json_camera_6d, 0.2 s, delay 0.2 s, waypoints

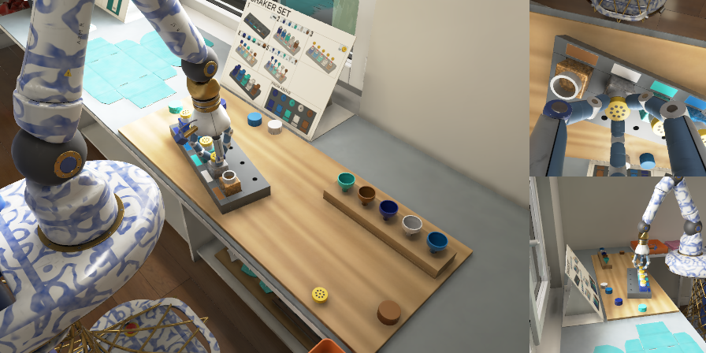R -116 -50 1064, 5 70 71, -37 -64 67, 23, tips 0 -19 145, 16 10 145, -18 11 145. Base. Camera 798, -2 -72 -69
{"arm": {"position": [-0.116, -0.050, 1.064], "rotation": [-0.926, 0.299, -0.228, -0.373, -0.643, 0.669], "gripper": 0.023, "thumb": [0.000, -0.019, 0.145], "index": [0.016, 0.010, 0.145], "middle": [-0.018, 0.011, 0.145]}, "base": [0.000, 0.000, 0.000]}

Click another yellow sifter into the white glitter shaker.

{"arm": {"position": [-0.116, -0.051, 1.063], "rotation": [-0.927, 0.296, -0.231, -0.373, -0.642, 0.670], "gripper": 0.009, "thumb": [0.000, 0.007, 0.130], "index": [-0.016, -0.010, 0.120], "middle": [0.015, -0.009, 0.119]}, "base": [0.000, -0.001, 0.000]}
